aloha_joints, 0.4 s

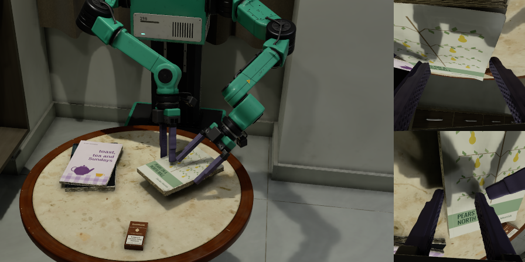R joints 95 2 -117 81 74 -56 142, 562 77 530, 40 8 -91, 73 58 37, 42. L joints 79 47 -94 77 122 -38 -35, 616 145 535, 38 -65 -66, 74 64 -20, 80. Torso joints 403. Camera 1862 290 1465, -84 -9 -54, -12 99 3
[1.385, 0.827, -1.640, 1.339, 2.133, -0.660, -0.613, 1.00, 1.662, 0.038, -2.043, 1.410, 1.286, -0.983, 2.480, 0.53, 0.403]

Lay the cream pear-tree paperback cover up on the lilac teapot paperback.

[1.654, 0.787, -2.052, 1.638, 1.853, -0.298, -0.003, 1.00, 1.745, 0.261, -2.082, 1.604, 1.279, -0.870, 2.319, 0.49, 0.401]
